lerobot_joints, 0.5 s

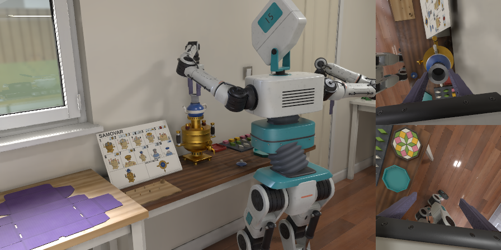R joints 137 100 -104 143 -67 115 -73, 220 -360 299, 0 0 -100, -85 -53 0, 128. L joints 119 29 -101 62 110 -105 -42, 550 236 408, 0 0 -100, 96 27 0, 61. Torso joints 357. Base. Camera -1276 957 730, 91 -33 -25, -35 -93 -4
{"right_j1.pos": 137.2, "right_j2.pos": 100.2, "right_j3.pos": -104.1, "right_j4.pos": 142.7, "right_j5.pos": -67.3, "right_j6.pos": 115.1, "right_j7.pos": -73.2, "right_grip.pos": 100, "left_j1.pos": 118.7, "left_j2.pos": 29.2, "left_j3.pos": -101.0, "left_j4.pos": 61.5, "left_j5.pos": 110.4, "left_j6.pos": -104.9, "left_j7.pos": -41.5, "left_grip.pos": 47, "t1.pos": 357.1, "forward.pos": 0.0, "left.pos": 0.0, "turn_left.pos": 0.0}

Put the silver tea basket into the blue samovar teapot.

{"right_j1.pos": 137.2, "right_j2.pos": 100.2, "right_j3.pos": -104.1, "right_j4.pos": 142.7, "right_j5.pos": -67.4, "right_j6.pos": 115.1, "right_j7.pos": -73.2, "right_grip.pos": 100, "left_j1.pos": 115.4, "left_j2.pos": 31.9, "left_j3.pos": -100.9, "left_j4.pos": 67.0, "left_j5.pos": 108.7, "left_j6.pos": -101.0, "left_j7.pos": -39.2, "left_grip.pos": 40, "t1.pos": 357.1, "forward.pos": 0.0, "left.pos": 0.0, "turn_left.pos": 0.0}
